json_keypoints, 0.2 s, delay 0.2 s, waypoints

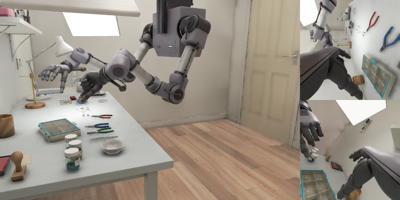R 681 -4 941, 37 49 -79, 48 63 62, 96, tips 15 -12 123, 26 105 124, 5 106 125, -16 106 122, -40 102 103. L 598 147 908, 76 -15 -64, 13 99 -7, 71, tips 15 12 123, 26 -104 124, 5 -43 75, -11 -40 66, -27 -38 60. Base. Camera 803 1111 1108, -48 -85 -23, -87 49 0
{"right": {"points": [636.5, -62.9, 1035.8, 653.8, -40.4, 905.6, 709.1, 32.3, 977.1], "thumb": [15.0, -12.1, 123.1], "index": [25.9, 105.4, 124.4], "middle": [5.0, 106.3, 125.3], "ring": [-16.1, 106.2, 121.7], "little": [-39.7, 102.0, 103.2]}, "left": {"points": [507.2, 164.3, 984.8, 603.9, 191.7, 904.9, 591.8, 101.6, 911.4], "thumb": [15.0, 12.3, 123.0], "index": [25.8, -104.4, 124.5], "middle": [5.0, -43.3, 74.6], "ring": [-11.3, -40.3, 66.4], "little": [-27.1, -37.8, 59.9]}, "base": [0.0, 0.0, 0.000]}

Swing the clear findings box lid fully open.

{"right": {"points": [637.6, -67.9, 985.2, 654.8, -45.4, 855.0, 710.1, 27.3, 926.5], "ring": [-16.1, 106.2, 121.8]}, "left": {"points": [506.9, 157.8, 934.7, 603.0, 185.6, 854.1, 591.5, 95.4, 860.9], "thumb": [15.0, 11.9, 123.1], "index": [25.9, -105.4, 124.4], "middle": [5.0, -43.7, 74.8], "ring": [-11.2, -40.3, 66.3], "little": [-26.6, -37.6, 60.3]}, "base": [0.2, -0.2, 0.001]}
